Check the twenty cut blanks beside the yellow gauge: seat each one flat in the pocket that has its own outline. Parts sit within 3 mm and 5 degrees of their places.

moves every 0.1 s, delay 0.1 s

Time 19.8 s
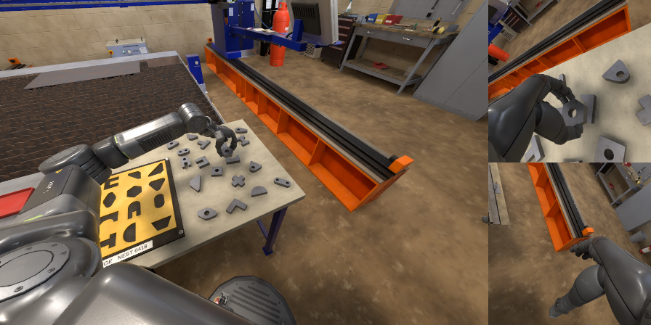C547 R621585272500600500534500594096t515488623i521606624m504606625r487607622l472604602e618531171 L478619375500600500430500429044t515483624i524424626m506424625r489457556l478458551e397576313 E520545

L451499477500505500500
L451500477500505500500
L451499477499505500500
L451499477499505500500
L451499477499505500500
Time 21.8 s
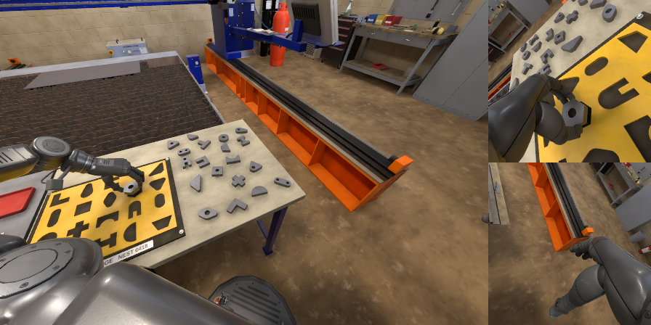C547 R622585272500600500534500594096t515488623i521606624m504606625r487607622l472604602e619531171 L395625336500600500409500457044t514483624i524424626m506424625r489457556l478458551e368543261 E520545

hold
hold
L501499501
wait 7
L502499501
L503499501
hold
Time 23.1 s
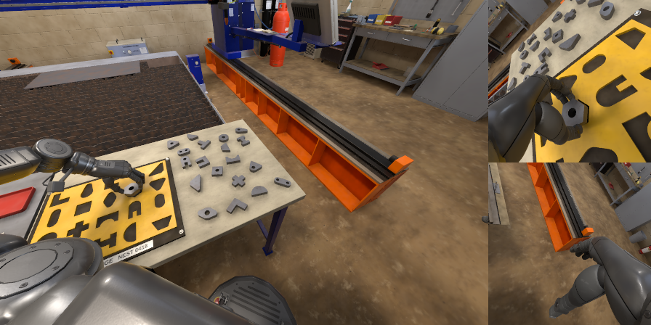C547 R621585272500600500534500594096t515488623i521606624m504606625r487607622l472604602e619531171 L395627336500600500409500458044t514483624i524424626m506424625r489457556l478458551e368544261 E520545

hold
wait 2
L501500501
L501501501
L501501501
L501501500
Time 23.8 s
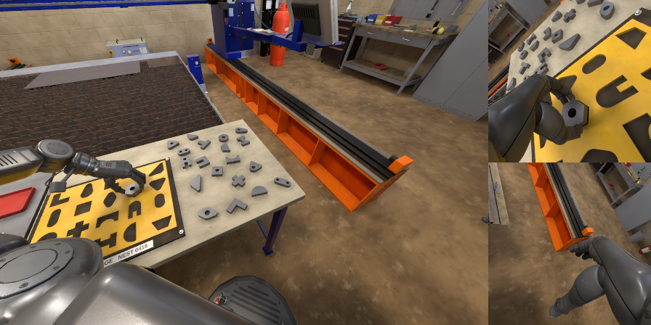C547 R621585272500600500534500594096t515488623i521606624m504606625r487607622l472604602e619531171 L395627336500600500409500458044t514483624i524424626m506424625r489457556l478458551e368544262 E520545

L501502500
hold
L501500501
hold
L501499501
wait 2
L501500501t501492499i500505499m500504499
L501499500500501500500t500501500i500501500m500501500
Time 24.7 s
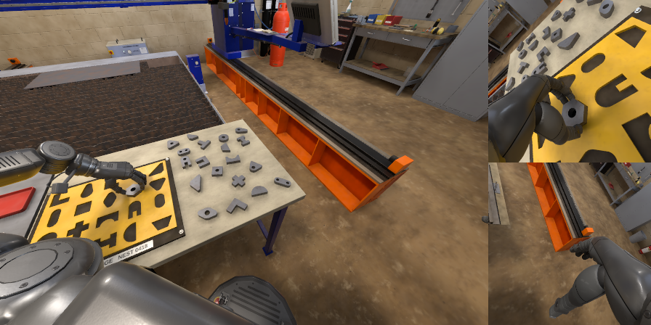C547 R621585272500600500534500594096t515488623i521606624m504606625r487607622l472604602e619531171 L395628336500600500409500458044t514483624i524424626m506424625r489457556l478458551e368544262 E520545

Li500499500m500499500
L500497501t500501500i500498500m500498500
L501493501500499500500t500501500i500497500m500497500
L501489501t500502500i500497500m500497500
L504483502500504500500t500506500i500493500m500493500r500500503l500501503
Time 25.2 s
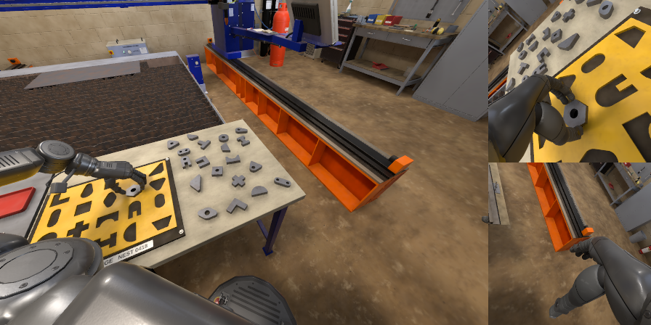C547 R621585272500600500534500594096t515488623i521606624m504606625r487607622l472604602e619531171 L395627336500600500409500459048t514485624i524422626m506422625r489457556l478458551e368544262 E520545

L507479505500510500500r500501504
L514482510500515500500r500502507l501502506
L521488515500518500500t501502500l500501503
L528494519500519500500r500499503l500500503
L532498522500519501500r500500502l500500502
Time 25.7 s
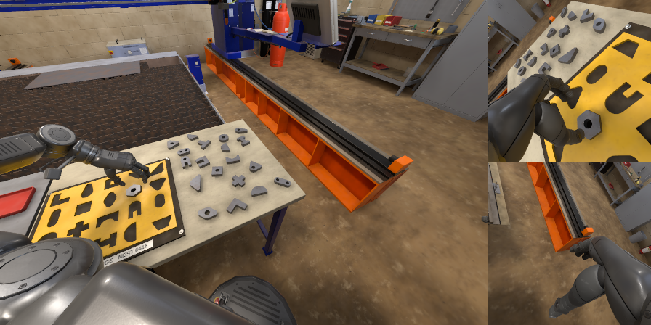C547 R621585272500600500534500594096t515488623i521606624m504606625r487607622l472604602e619531172 L401619340500600500403501477061t514491624i524416626m506415625r490459562l478460556e368546266 E520545

L534500523500519501500r500500502
L534500523499519500500
L533499523499519500500r500500502l501500501
L534499523500520500500r500501501
L535499523500519500500
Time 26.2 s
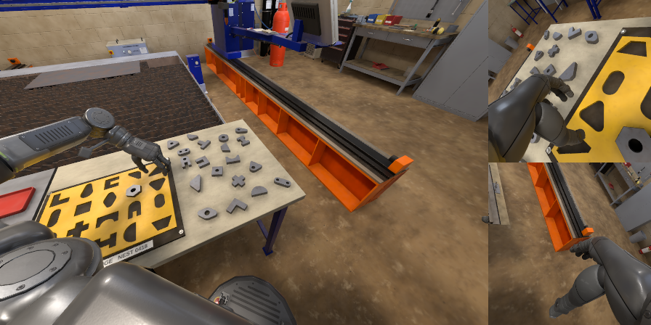C547 R621585272500600500534500594096t515488623i521606624m504606625r487607622l472604602e618531171 L417619351500600500401500511061t515491624i524415626m506415625r490459565l478460558e373557285 E520545

L534500523500519500500l500501501
L534500523500519500500
L534499523500519500500
L534499523500519500500
L533500522501520500500
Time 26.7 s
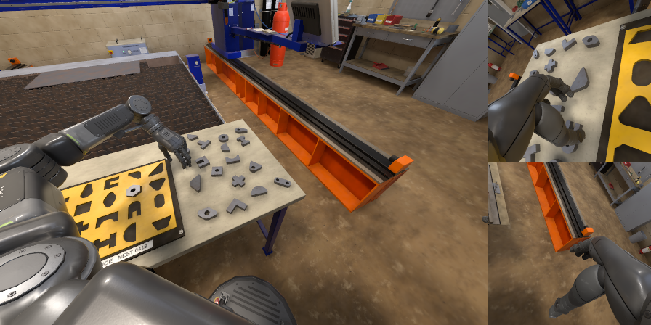C547 R621585272500600500534500594096t515488623i521606624m504606625r487607622l472604602e618531171 L434619362500600499410501544061t515491624i524415626m506415625r490460566l478461560e387567306 E520545

L530500520501519501500l501500500
L526500517500519501500
L521503514500518500500
L517507511500517500500
L512510508501514500500
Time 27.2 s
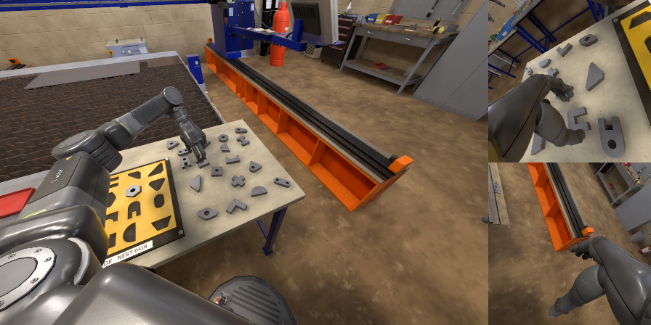C547 R621585272500600500534500594096t515488623i521606624m504606625r487607622l472604602e618531171 L449619372500600499431501572061t515491624i524415626m506415625r490460566l479461560e408571322 E520545

L507511505501511500500
L503510502500507500500
L502509501500504500500e507499503
hold
hold
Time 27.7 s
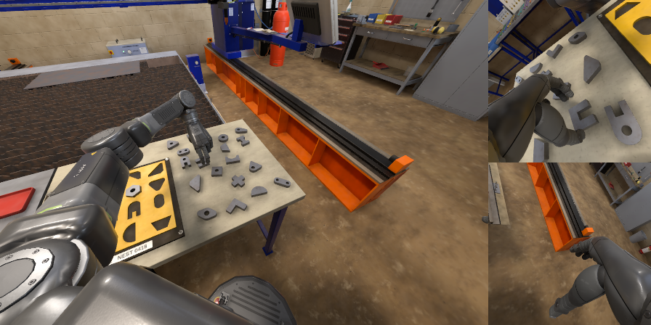C547 R621586272500600500534500594096t515488623i521606624m504606625r487607622l472604602e618531171 L453625374500600500445501583061t515491624i524415626m506415625r490460566l479461560e417572326 E520545

hold
L499500500
hold
L499504500
L499510500
L499514501
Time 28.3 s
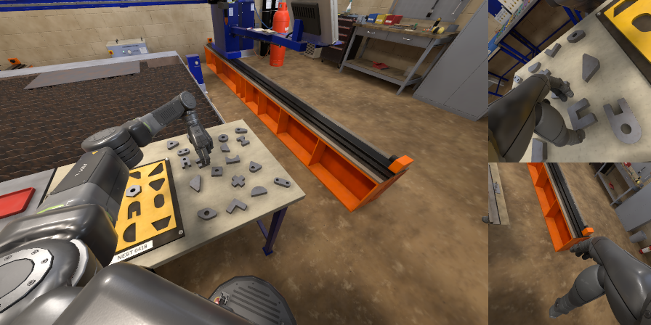C547 R621586272500600500534500594096t515488623i521606624m504606625r487607622l472604602e618531171 L453627375500600500445500583061t515491624i524415626m506415625r490460566l479461560e417572327 E520545

L500512501
L500507500
hold
hold
hold
hold
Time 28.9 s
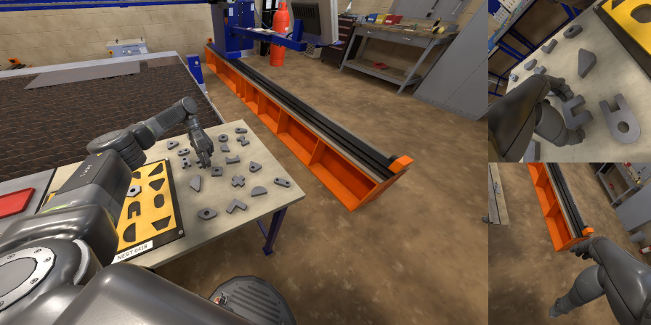C547 R621586272500600500534500594096t515488623i521606624m504606625r487607622l472604602e618531171 L453631375500600500445500583061t515491624i524415626m506415625r490460566l479461560e419574327 E520545

hold
L498500500
hold
L499499499
hold
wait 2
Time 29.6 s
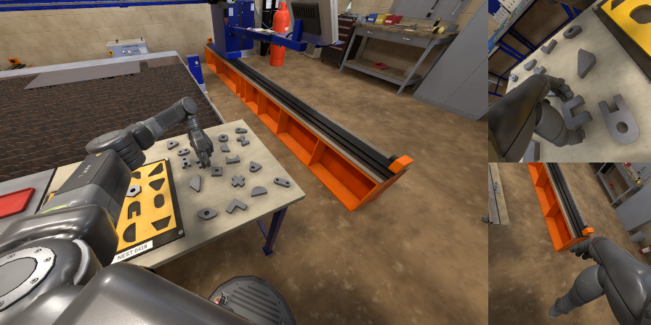C547 R621586272500600500534500594096t515488623i521606624m504606625r487607622l472604602e618531171 L452631374500600500445500583061t515491624i524415626m506415625r490460566l479461560e418574326 E520545

Lt500495500i500504500m500505500
hold
Lt500495500i500504500m500505500
Lt500496500i500505500m500505500
Lt500496500i500505500m500505500
Lt500496500i500505500m500505500
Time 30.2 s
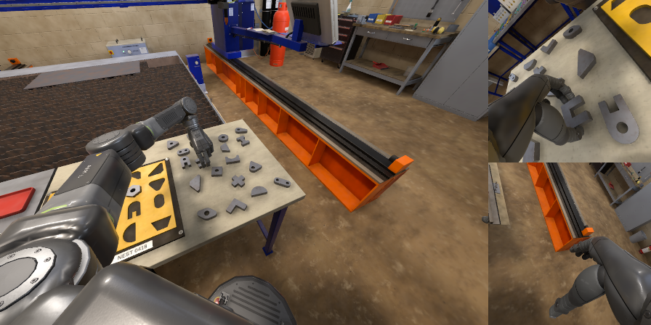C547 R621586272500600500534500594096t515488623i521606624m504606625r487607622l472604602e618531171 L452631374500600500445500583049t515486624i524421626m506422626r490460566l479461560e418574326 E520545

Lt499500500i500501500m500501500
Lt500494499i500503499m500503499l500500499
Lt501487498i499505499m500506498r500500497l500500497
Lt501483498i499507499m500508498l501500497
L500497500t501484498i499507499r500500497
L500492500t501484498i499509499m500509498r500500497l501499497
L499485500500497500500t501484497
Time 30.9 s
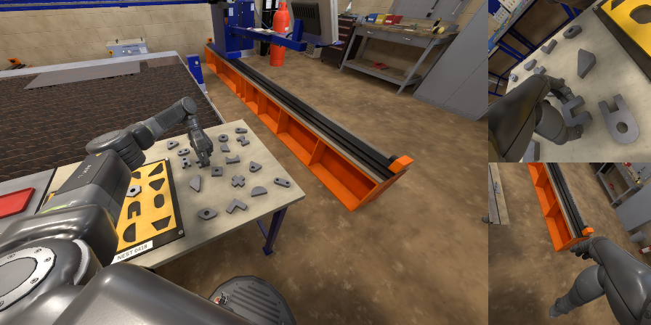C547 R621586272500600500534500594096t515488623i521606624m504606625r487607622l472604602e618531171 L452631374500600500445500583046t515484624i524423625m506423625r490460563l479461557e418574326 E520545

L497478499500493500500r500500497l500500498
L493475497500488500500r500499497l500500498
L489477496500484500500
L485483494500481500500
L481490493500480500500r500499498l500499498
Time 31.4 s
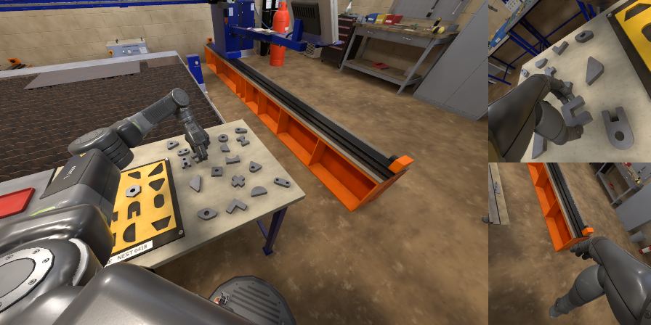C547 R621586272500600500534500594096t515488623i521606624m504606625r487607622l472604602e618531171 L450621374500600500432500574045t515484624i523424625m507424625r490460559l479460553e411571323 E520545

L479495493500481500500
L479498493500481500500
L479499492500481499500i500508499r500499499l500499499e471494479
L479499492500480499500
L479498492500480500500
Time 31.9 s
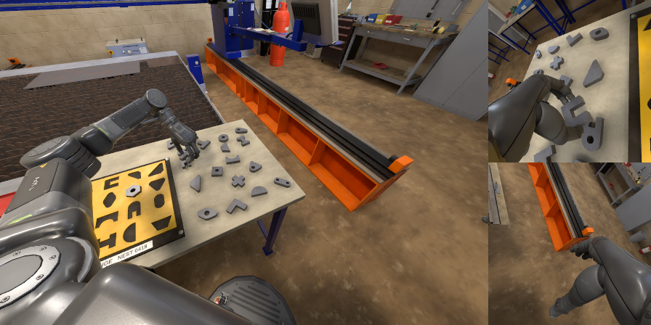C547 R621585272500600500534500594096t515488623i521606624m504606625r487607622l472604602e618531171 L439619370500600500411500546045t515484624i524424625m507424625r490459557l478459551e395569313 E520545

L479498493500481500500r500498499
L479499493500481500500
L479499493500481500500
L479499493500481500500
L480498493500480500500
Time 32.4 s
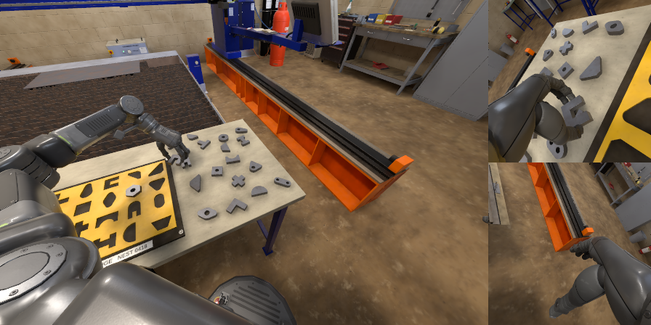C547 R621585272500600500534500594096t515488623i521606624m504606625r487607622l472604602e618531171 L428619366500600500401500512045t515484624i524424625m507424625r490457556l478458551e383565300 E520545

L480498493500480500500
L479498493500481500500
L479499493500481500500
L480499493500481500500
L480499493500481500500
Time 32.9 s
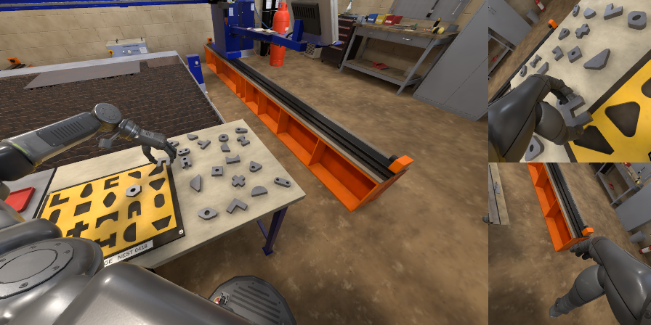C547 R621585272500600500534500594096t515488623i521606624m504606625r487607622l472604602e618531171 L417619363500600500403500477045t515484624i524424625m507424625r490456556l478458551e374558287 E520545

L480499493500481500500
L479499493500480500500
L480498493500481500500
L480499493500481500500
L480499493500480500500e496487480
